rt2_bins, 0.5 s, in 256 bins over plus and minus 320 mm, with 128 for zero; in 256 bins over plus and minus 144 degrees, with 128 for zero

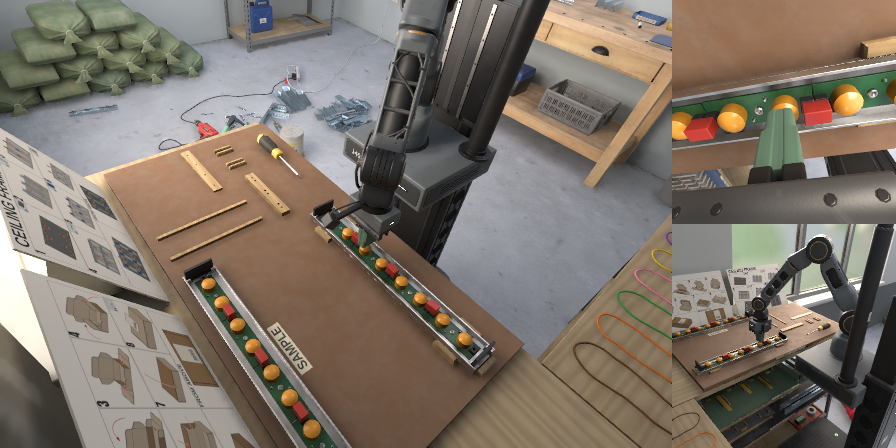R 395 223 74, 0 0 -100, 0 -100 0, 0. Base. Camera 850 581 680, -50 -50 -71, -77 64 9

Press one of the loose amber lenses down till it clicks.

0 128 128 123 128 128 128 255 128 128 128
